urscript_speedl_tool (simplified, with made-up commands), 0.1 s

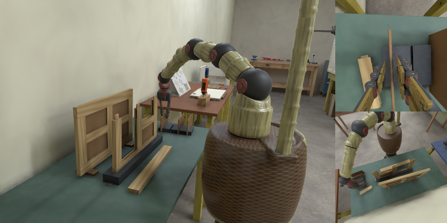R 4 522 1731, 6 98 20, 97 0 -26, 24. Base. Camera 627, 1 28 96, 100 -4 0

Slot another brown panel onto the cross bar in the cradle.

speedl(in_tool([0.000, 0.000, 0.000, 0.00, 0.00, 0.00]), a=5)
rq_move(255)
set_base([0.000, 0.000, 0.00])
